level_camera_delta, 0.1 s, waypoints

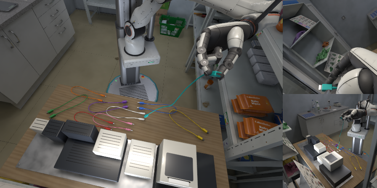R 207 249 250, -24 22 -95, -96 6 26, 0, tips 15 57 175, 23 88 177, 9 64 89, -14 61 79, -32 60 72. Base. Camera 810, 5 82 57, 100 -5 0

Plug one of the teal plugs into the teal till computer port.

R499501498499500501500t504515495i502485495m500500500r500500500l500500500 B500500500
